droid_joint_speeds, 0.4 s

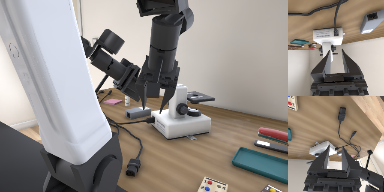R joints 3 -14 121 50 73 -15, 319 -246 964, 36 31 -88, -39 90 16, 38. L joints 44 29 95 3 98 6, 470 -75 929, 67 -46 -58, 57 83 0, 36. Camera -53 -478 1102, 80 55 -24, 57 -82 1

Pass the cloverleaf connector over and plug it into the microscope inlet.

[0.00, 0.00, 0.00, 0.00, 0.00, 0.00, 0.49, 0.00, 0.00, 0.01, 0.02, 0.00, 0.00, 0.53]
